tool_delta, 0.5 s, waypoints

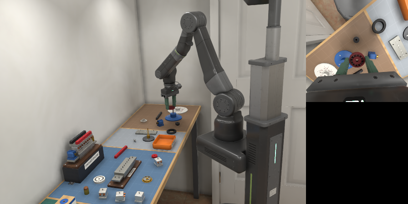R 68 574 1664, 0 100 1, -74 0 -67, 49. Camera 688, -2 31 95, 100 7 0

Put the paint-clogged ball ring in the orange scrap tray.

R618657499499500486490
